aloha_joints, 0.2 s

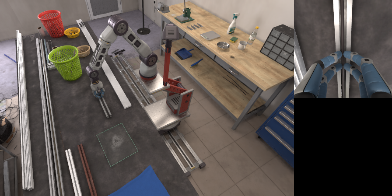R joints -7 28 115 0 37 5, 699 59 1038, 0 0 -100, 100 2 0, 3, tips 18 -9 148, 18 9 147, -18 9 148, -18 -10 148. Torso joints 531. Base. Camera 779 1114 2121, -29 -59 -76, -89 46 -1
[-0.118, 0.493, 2.007, 0.005, 0.642, 0.095, 0.02, 0.018, -0.009, 0.148, 0.018, 0.009, 0.147, -0.018, 0.009, 0.148, -0.018, -0.010, 0.148, 0.531, 0.000, 0.000, 0.000]

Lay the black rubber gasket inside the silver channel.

[-0.118, 0.492, 2.006, 0.005, 0.642, 0.096, 0.00, 0.018, -0.010, 0.146, 0.018, 0.008, 0.145, -0.018, 0.008, 0.146, -0.018, -0.009, 0.146, 0.531, 0.000, 0.000, 0.000]
